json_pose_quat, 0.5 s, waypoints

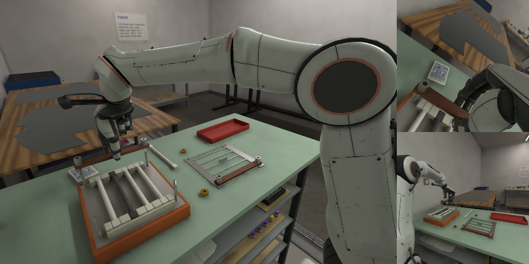R 665 243 147, -2 0 -100, 100 -3 -2, 19, tips 21 47 176, 34 87 178, 9 87 178, -15 61 79, -31 59 72. Base. Camera 57 355 468, 73 -53 -42, -60 -80 -2
{"arm": {"position": [0.665, 0.243, 0.147], "rotation": [0.007, -0.716, -0.698, 0.007], "gripper": 0.019, "thumb": [0.021, 0.047, 0.176], "index": [0.034, 0.087, 0.178], "middle": [0.009, 0.087, 0.178], "ring": [-0.015, 0.061, 0.079], "little": [-0.031, 0.059, 0.072]}, "base": [0.000, 0.000, 0.000]}

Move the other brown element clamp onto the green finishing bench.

{"arm": {"position": [0.661, 0.056, 0.154], "rotation": [0.005, -0.718, -0.696, 0.011], "gripper": 0.004, "thumb": [0.023, 0.064, 0.171], "index": [0.032, 0.076, 0.175], "middle": [0.009, 0.078, 0.174], "ring": [-0.014, 0.061, 0.079]}}
